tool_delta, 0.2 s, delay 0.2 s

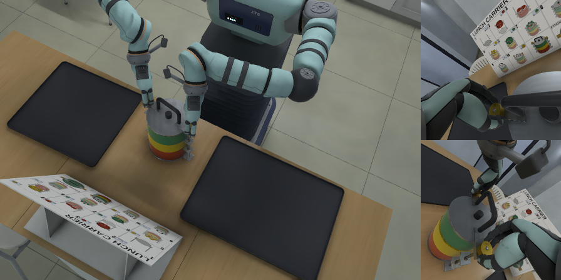R -112 937 672, 0 100 0, 16 0 -99, 23, tips 13 23 104, 20 58 106, 5 60 106. L 17 936 573, 0 100 0, -6 0 100, 22, tips 12 -22 105, 20 -56 106, 6 -57 106. Base. Camera 1125, 7 87 49, 100 -8 0

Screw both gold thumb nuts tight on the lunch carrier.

R501500501501500551481t502515495i499490497m500492497 L499501500500500577482t502483495i499507498m499509497 B500500500
